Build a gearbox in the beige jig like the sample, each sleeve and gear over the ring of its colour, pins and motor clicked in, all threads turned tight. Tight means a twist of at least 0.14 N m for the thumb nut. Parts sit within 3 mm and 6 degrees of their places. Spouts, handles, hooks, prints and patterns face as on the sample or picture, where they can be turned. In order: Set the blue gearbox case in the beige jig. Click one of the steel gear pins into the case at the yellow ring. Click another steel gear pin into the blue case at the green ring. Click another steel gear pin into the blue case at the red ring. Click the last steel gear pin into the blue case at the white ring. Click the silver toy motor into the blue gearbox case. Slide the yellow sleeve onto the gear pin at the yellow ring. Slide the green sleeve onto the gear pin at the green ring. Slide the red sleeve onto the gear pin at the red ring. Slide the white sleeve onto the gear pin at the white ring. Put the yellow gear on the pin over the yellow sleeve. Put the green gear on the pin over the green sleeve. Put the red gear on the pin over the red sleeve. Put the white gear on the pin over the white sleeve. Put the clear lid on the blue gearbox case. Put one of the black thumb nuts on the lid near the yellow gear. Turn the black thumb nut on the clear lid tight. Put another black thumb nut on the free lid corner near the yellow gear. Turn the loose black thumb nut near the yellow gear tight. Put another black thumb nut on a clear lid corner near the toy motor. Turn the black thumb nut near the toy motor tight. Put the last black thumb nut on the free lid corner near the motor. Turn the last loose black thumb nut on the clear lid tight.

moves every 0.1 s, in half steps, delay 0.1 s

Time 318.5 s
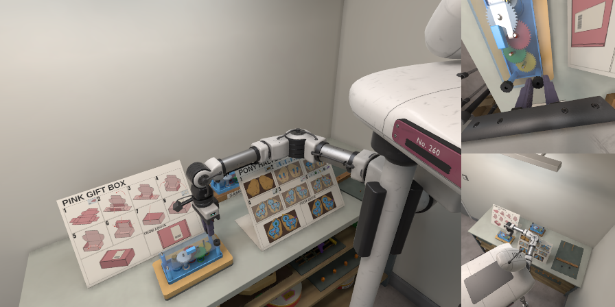C527 R468661416501600499465501594021e550600452

R500502500500614500500
R500502500500614500500
R500502500500614500500
R500502500500616500500
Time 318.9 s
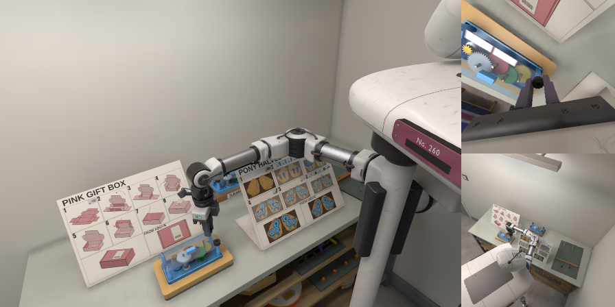C527 R468661416501600499544501590021e550599452

R500502500500616500500
R500502500500614500500
R500502500500614500500e500502500
R500502500500616500500
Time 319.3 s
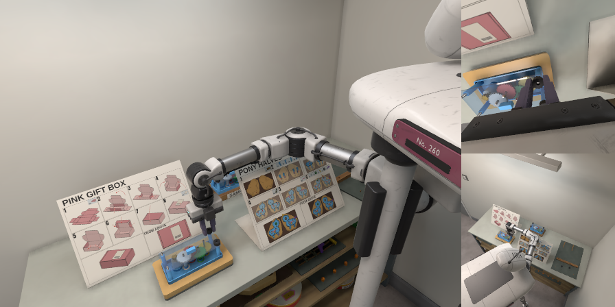C527 R468661416501600499596500529021e550599452

R500502500500616500500
R500502500500614500500
R500502500500614500500
R500502500500608500500
